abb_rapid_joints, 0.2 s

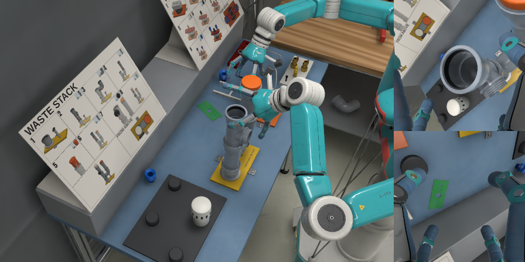R joints 64 49 -51 93 79 -67 32, 565 -149 186, 30 43 -85, 87 24 44, 93, tips 0 -56 125, 51 0 125, 0 51 125, -50 0 125. L joints 67 45 -39 116 -129 88 -42, 538 131 316, 68 -25 -69, -36 -93 -1, 109, tips 0 63 123, 88 0 115, 0 -59 123, -89 0 114. Torso joints 424. Base. Camera 492 937 1149, 14 -64 -75, -98 -21 0
T_ROB_R: MoveAbsJ [64.3,49.0,-51.4,92.9,79.3,-67.3,31.6], vmax, fine, tool0;
T_ROB_R: g_MoveTo 93.1;
T_ROB_R: Set_thumb [0.0,-55.7,125.1];
T_ROB_R: Set_index [50.6,0.0,125.4];
T_ROB_R: Set_middle [0.0,50.7,125.3];
T_ROB_R: Set_ring [-49.6,0.0,125.0];
T_ROB_L: MoveAbsJ [66.6,45.4,-38.6,116.3,-129.4,88.3,-41.7], vmax, fine, tool0;
T_ROB_L: g_MoveTo 108.5;
T_ROB_L: Set_thumb [0.0,63.1,122.5];
T_ROB_L: Set_index [87.5,0.0,115.4];
T_ROB_L: Set_middle [0.0,-58.8,122.6];
T_ROB_L: Set_ring [-89.2,0.0,113.7];
Set_torso [423.7];
Set_base [0.0,0.0,0.0];

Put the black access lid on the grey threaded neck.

T_ROB_R: MoveAbsJ [66.7,47.9,-54.2,90.6,79.6,-69.7,13.8], vmax, fine, tool0;
T_ROB_R: g_MoveTo 95.9;
T_ROB_R: Set_thumb [0.0,-62.7,123.1];
T_ROB_R: Set_index [62.6,0.0,123.4];
T_ROB_R: Set_middle [0.0,62.7,123.3];
T_ROB_R: Set_ring [-62.6,0.0,123.0];
T_ROB_L: MoveAbsJ [68.1,48.1,-35.2,114.8,-122.9,87.6,-46.8], vmax, fine, tool0;
T_ROB_L: g_MoveTo 108.2;
T_ROB_L: Set_thumb [0.0,60.5,122.9];
T_ROB_L: Set_index [95.5,0.0,108.4];
T_ROB_L: Set_middle [0.0,-61.0,123.3];
T_ROB_L: Set_ring [-94.1,0.0,109.7];
